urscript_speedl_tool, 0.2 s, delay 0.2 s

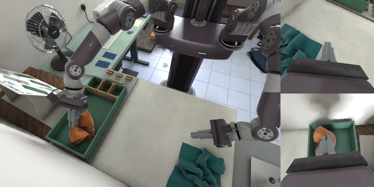R -296 530 206, -19 74 -65, -96 1 28, 3. L 205 589 166, -80 59 9, 10 -1 99, 0. Base. Camera 657, -3 84 54, 100 4 0

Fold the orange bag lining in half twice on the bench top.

speedl(in_tool([-0.132, 0.044, 0.015, -0.03, -0.11, 0.02]), a=5) # right
rq_move(249) # right
speedl(in_tool([0.000, 0.000, 0.000, 0.00, 0.00, 0.00]), a=5) # left
rq_move(254) # left
set_base([0.000, 0.000, 0.00])
